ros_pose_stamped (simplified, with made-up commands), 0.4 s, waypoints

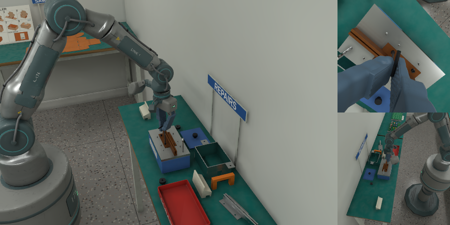R 529 155 166, 1 1 -100, -60 80 1, 3. Base. Camera 438 -901 898, 9 84 -53, 99 -13 -3
pose: {position: {x: 0.5290, y: 0.1551, z: 0.1656}, orientation: {x: -0.314, y: 0.949, z: 0.005, w: 0.005}}
gripper: {position: 0.0027}
base: {forward: 0.0000, left: 0.0000, turn_left: 0.000}

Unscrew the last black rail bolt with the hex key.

pose: {position: {x: 0.5298, y: 0.1549, z: 0.1653}, orientation: {x: -0.715, y: 0.699, z: 0.008, w: 0.001}}
gripper: {position: 0.0001}
base: {forward: 0.0000, left: 0.0004, turn_left: 0.000}
